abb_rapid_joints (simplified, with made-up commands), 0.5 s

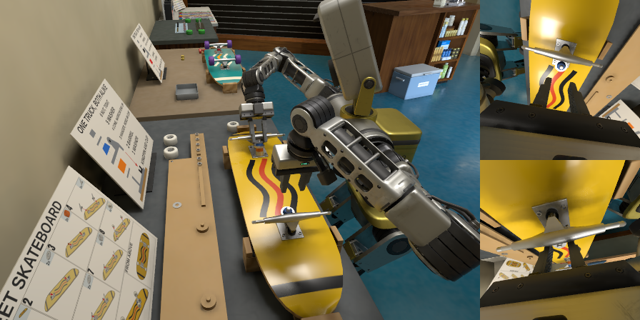R joints 122 60 -106 128 131 -58 143, 318 -91 129, -6 61 -79, -99 -11 -1, 29. L joints 149 76 -109 123 -48 100 -30, 282 257 204, 3 -26 -96, 99 11 0, 33. Torso joints 270. Base. Camera 432 802 645, -4 -83 -56, -100 6 -1
T_ROB_R: MoveAbsJ [121.7,60.4,-105.9,127.5,131.0,-58.4,142.7], v10, fine, tool0;
T_ROB_R: g_MoveTo 28.9;
T_ROB_L: MoveAbsJ [149.2,75.6,-109.5,122.8,-47.9,100.3,-29.6], v10, fine, tool0;
T_ROB_L: g_MoveTo 33.1;
Set_torso [270.3];
Set_base [0.0,0.0,0.0];

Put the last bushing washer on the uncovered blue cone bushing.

T_ROB_R: MoveAbsJ [126.3,59.8,-100.2,122.3,138.0,-66.7,143.8], v150, fine, tool0;
T_ROB_L: MoveAbsJ [138.5,60.4,-112.1,113.6,-54.7,90.3,-32.2], v200, fine, tool0;
Set_base [0.0,-0.1,0.0];
